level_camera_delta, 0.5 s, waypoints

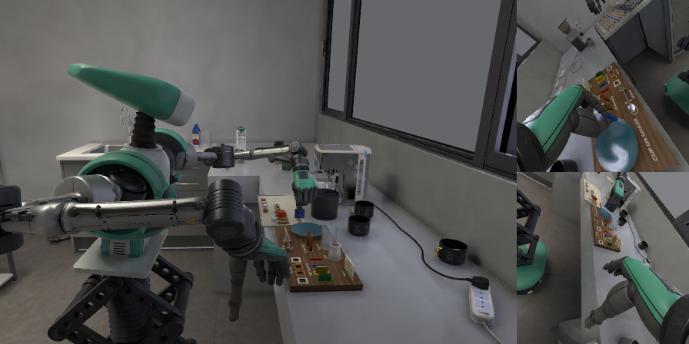R -9 353 511, 0 100 0, 45 0 89, 96, tips 15 -12 123, 21 106 124, 4 106 125, -13 107 122, -28 104 102. L 148 421 1099, 0 100 -7, -12 7 99, 0, tips 15 -37 124, 17 -54 126, 6 -45 62, -10 -43 56, -22 -42 51. Base. Camera 1395, 0 25 97, 100 -1 0

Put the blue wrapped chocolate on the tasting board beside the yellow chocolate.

R500500500t500500500i500500500r500500500 L534499321499499499500t501489496i502511496m500500500r500500500l500500500 B500500500
